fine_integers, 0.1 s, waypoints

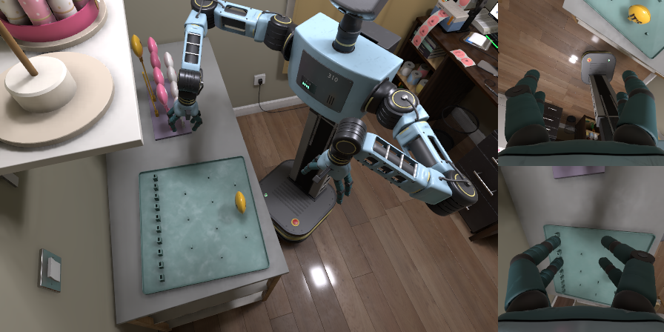R 469 -318 253, 17 -14 -98, -85 49 -22, 56, tips 19 -36 131, 19 36 131, -19 36 131, -19 -36 131. L 345 222 380, 0 0 -100, 0 -100 0, 112, tips 19 66 131, 19 -66 131, -19 -66 131, -19 66 131. Base. Camera 817 348 1157, -38 -35 -86, -72 70 3
46888,-31783,25297,-15230,26406,-3171,5574,1883,-3597,13092,1857,3596,13056,-1857,3626,13071,-1857,-3624,13085,34469,22214,38004,-31411,-5,28,11170,1857,6611,13104,1857,-6610,13103,-1857,-6610,13103,-1857,6615,13101,0,0,0

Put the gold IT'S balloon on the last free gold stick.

47467,-20598,21753,-15324,25610,-3328,5620,1883,-3618,13093,1857,3633,13058,-1857,3663,13073,-1857,-3661,13087,34456,22166,38005,-31426,-8,18,11170,1857,6611,13104,1857,-6611,13103,-1857,-6610,13103,-1857,6615,13101,0,-21,-1
